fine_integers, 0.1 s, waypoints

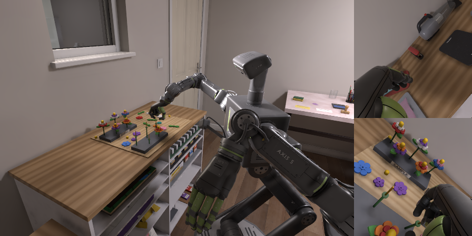R 447 -317 135, 0 -1 -100, 85 -53 0, 13, tips 17 27 107, 18 67 108, 7 43 74, -10 41 65, -22 39 59. L 336 455 236, 0 0 -100, -77 -64 0, 96, tips 15 12 123, 21 -106 124, 4 -106 125, -13 -107 122, -28 -104 102. Base. Camera 449 826 637, -10 -91 -40, -99 10 1
44691,-31665,13463,27434,15169,-140,1321,1740,2690,10665,1760,6686,10785,655,4337,7389,-952,4055,6520,-2156,3945,5882,33558,45544,23599,-28434,13322,-4,9600,1501,1196,12309,2111,-10565,12424,397,-10618,12530,-1256,-10691,12154,-2816,-10436,10223,0,0,0

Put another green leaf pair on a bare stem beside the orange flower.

45220,-33132,13985,26739,16362,-78,1298,1736,2672,10655,1680,6749,10803,582,4315,7305,-954,4064,6529,-2138,3955,5839,33582,45492,23594,-28426,13314,11,9600,1499,1195,12309,2112,-10563,12425,397,-10616,12531,-1257,-10692,12153,-2817,-10434,10224,-3,-6,-5
